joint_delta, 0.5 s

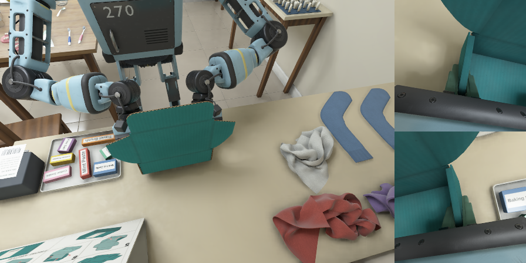R joints 62 22 -71 104 15 -85 71, 508 -67 54, 58 1 -81, 0 -100 -1, 9. L joints 69 38 -79 111 23 -76 75, 506 153 53, 57 0 -82, 0 -100 0, 9. Torso joints 469. Base. Camera 857 20 627, -57 16 -80, 24 97 2

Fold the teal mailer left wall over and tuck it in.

R500498501497500501502498 L499503500500502506497498 B488475501
